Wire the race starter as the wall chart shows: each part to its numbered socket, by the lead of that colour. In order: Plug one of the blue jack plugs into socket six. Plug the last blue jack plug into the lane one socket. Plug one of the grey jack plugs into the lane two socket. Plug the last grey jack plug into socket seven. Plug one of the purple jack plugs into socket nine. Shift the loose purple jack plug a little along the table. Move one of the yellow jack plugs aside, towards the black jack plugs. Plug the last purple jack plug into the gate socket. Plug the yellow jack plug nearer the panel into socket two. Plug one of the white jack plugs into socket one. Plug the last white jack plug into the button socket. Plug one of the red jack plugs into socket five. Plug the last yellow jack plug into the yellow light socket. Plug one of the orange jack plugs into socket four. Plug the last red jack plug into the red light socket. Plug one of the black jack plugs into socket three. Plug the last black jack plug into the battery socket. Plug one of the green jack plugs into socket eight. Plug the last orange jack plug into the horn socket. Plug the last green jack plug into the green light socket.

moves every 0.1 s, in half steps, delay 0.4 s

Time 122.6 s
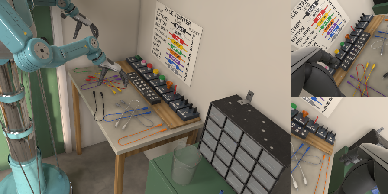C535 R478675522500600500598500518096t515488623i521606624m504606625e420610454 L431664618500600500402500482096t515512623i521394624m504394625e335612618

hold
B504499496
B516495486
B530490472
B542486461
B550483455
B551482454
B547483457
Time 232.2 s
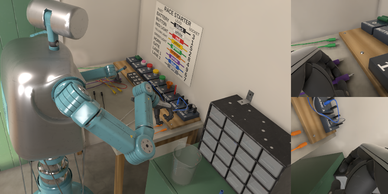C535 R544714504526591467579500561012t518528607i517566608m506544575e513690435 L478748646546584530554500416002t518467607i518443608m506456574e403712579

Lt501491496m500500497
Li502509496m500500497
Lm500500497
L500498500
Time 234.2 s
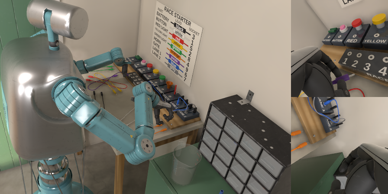C535 R544714504526591467579500561012t518528607i517566608m506544575e513690435 L490727628511599500488502401001t518466606i519444608m507455563e412702592

L539492453521552529500
L540494452524552525500e530482502
L539496451527554523500
L538496452529554519500
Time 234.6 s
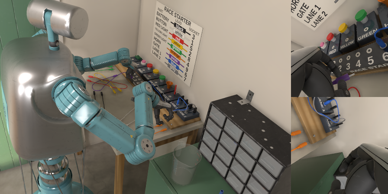C535 R544714504526591467579500561012t518528607i517566608m506544575e513690435 L497724618486599510450501414001t518466607i519444608m507455563e421697594

L539498453530554516500
L539502453531552515500
L542504454534552511500
L543506456535554506500
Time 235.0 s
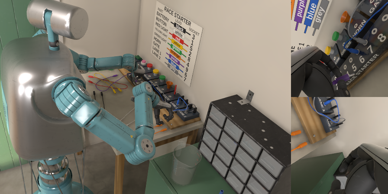C535 R544714504526591467579500561012t518528607i517566608m506544575e513690435 L505722609476590536420502441001t518466606i519444608m507455563e428694594

L544506457534554501500
L547508462533552500500t501495498i501505497
L552512466534552497500t501494497e504490507
L557514475526542495500t501493497i501507496
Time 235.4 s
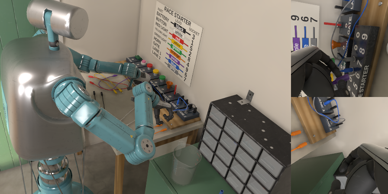C535 R544714504526591467579500561012t518528607i517566608m506544575e513690435 L514722600486575564403501477001t518466606i519444608m507455563e431692592

L561514487514526496500t501492496
L552512495506512498500t501491496i501508495
L536510500502504499500i502509495
L521506503t501490496i502510495
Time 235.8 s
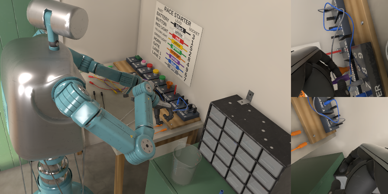C535 R544714504526591467579500561012t518528607i517566608m506544575e513690435 L526723592515556582402502517001t519466606i519444608m507455563e432691593

Lt500493497i501507497
Lt499495498i500505498
hold
Lt500495498
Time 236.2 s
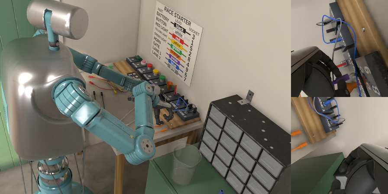C535 R544714504526591467579500561012t518528607i517566608m506544575e513690435 L537725590526549583404501529001t519465606i519444608m507455563e437690589

hold
hold
hold
L501504502499500498500i501506497
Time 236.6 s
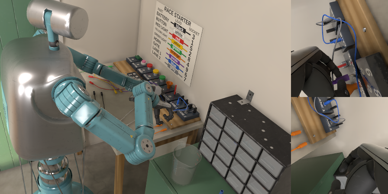C535 R544714504526591467579500561012t518528607i517566608m506544575e513690435 L538725590526549583404502529001t518465606i518444609m507455563e438690589

L502508503498500497500t500494497
L501514502498500497500
L500516500496500498500
L500512500t501494497
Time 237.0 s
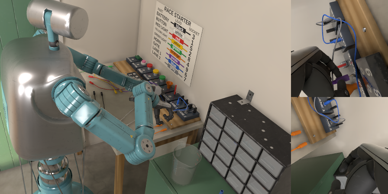C535 R544714504526591467579500561012t518528607i517566608m506544575e513690435 L538725590526550583404502529001t518465606i518444609m507455563e438690589

L501508502
L502508499
L501510497
L499510498
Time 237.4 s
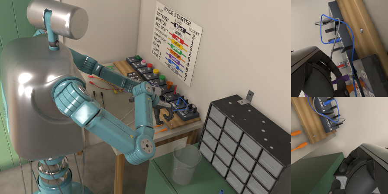C535 R544714504526591467579500561012t518528607i517566608m506544575e513690435 L539728591527551582404504529001t517465606i518444609m507455563e437691588

L498510501
L498510501
L498512501t501493497i502507496
Lt501492496i502508495
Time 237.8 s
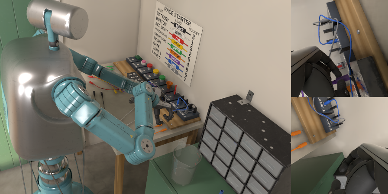C535 R544714504526591467579500561012t518528607i517566608m506544575e513690435 L539730591527551582404505529001t518465606i519444609m507455563e437692588

Lt501491496i502509495
Lt501489495i501511494
L498504501t501488494i501512493
L498506501t502485492i503514491
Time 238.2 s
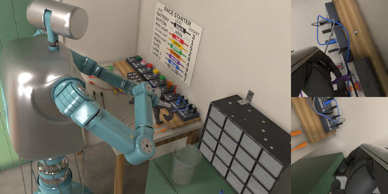C535 R544714504526591467579500561012t518528607i517566608m506544575e513690435 L539731591528551582404505529000t517465606i519444608m507455563e437692587

L498510501t502484491i503516490
L496514501i502516489
L496518501
L494522502
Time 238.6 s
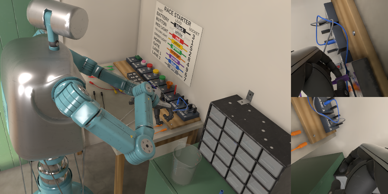C535 R544714504526591467579500561012t518528607i517566608m506544575e513690435 L539732591527551582404505529000t517465606i519444609m507455563e437693587

L494524502
L495526503
L493526504
L492522503
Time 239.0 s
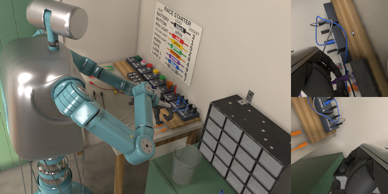C535 R544714504526591467579500561012t518528607i517566608m506544575e513690435 L538732591528550582405506529000t516464606i519444609m507455563e437693587

hold
L494520502
L497510502
L498502501
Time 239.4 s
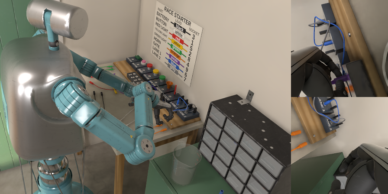C535 R544714504526591467579500561012t518528607i517566608m506544575e513690435 L538734591528550582405506529000t515464606i519444609m507455563e437694586

L500500500501500502500
hold
hold
hold
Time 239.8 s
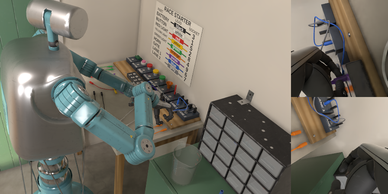C535 R544714504526591467579500561012t518528607i517566608m506544575e513690435 L538734591528551582405506529000t515464606i519443609m507455563e437694586

Lt502492496i501509495
Lt500499500i500501500
Lt500501500i500499500
Lt500502500i500498500
L499502503t500502500i500498500
Lt500503501i500497500
Lt500508501i499490499m500501504
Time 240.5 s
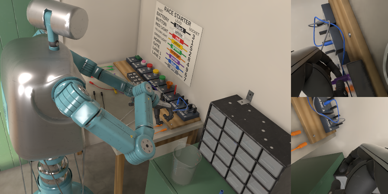C535 R544714504526591467579500561012t518528607i517566608m506544575e513690435 L538734590528551582405505529001t515465606i518443609m507455563e437693586

Lt501506501m500502507
Lt502503500i499495499m500502507
Li500500499m500500506
L499496496t501499499m500499505
